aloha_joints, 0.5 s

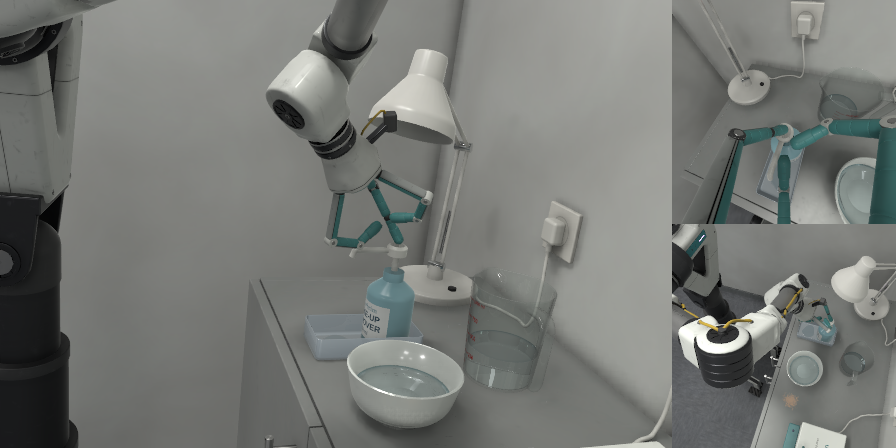R joints 116 15 -122 120 -132 47 43, 510 104 180, 57 38 -73, 7 -91 -41, 9, tips 0 1 200, 13 8 146, -14 8 146. Torso joints 485. Camera 279 -866 498, 13 95 -30, 99 -11 11
[2.026, 0.261, -2.132, 2.092, -2.304, 0.827, 0.742, 0.05, 0.000, 0.001, 0.200, 0.013, 0.008, 0.146, -0.014, 0.008, 0.146, 0.485]

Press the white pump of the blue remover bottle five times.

[1.961, 0.246, -2.148, 2.073, -2.379, 0.842, 0.774, 0.05, 0.000, 0.000, 0.200, 0.013, 0.008, 0.146, -0.014, 0.008, 0.146, 0.485]
